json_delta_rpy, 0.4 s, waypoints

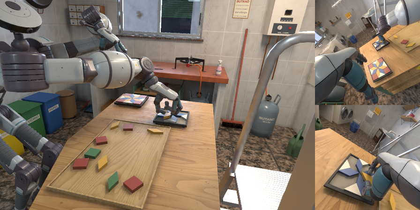R 929 15 36, 5 -1 -100, 100 -7 5, 11, tips 24 35 133, 27 79 136, 8 56 79. L 550 220 244, 0 0 -100, -100 0 0, 119, tips 22 14 152, 30 -130 154, 6 -130 154. Camera 1055 -839 445, -19 90 -38, 97 22 4

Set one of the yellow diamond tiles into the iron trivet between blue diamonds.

{"right": {"position": {"x": 0.7, "y": 0.0, "z": -5.1}, "grip": 0.00, "thumb": {"thumb_x": 0.8, "thumb_y": 8.6, "thumb_z": -3.3}, "index": {"index_x": 1.0, "index_y": -7.9, "index_z": -3.4}, "middle": {"middle_x": 0.0, "middle_y": -0.8, "middle_z": 0.6}}, "left": {"position": {"x": -0.2, "y": -0.1, "z": -0.2}}}
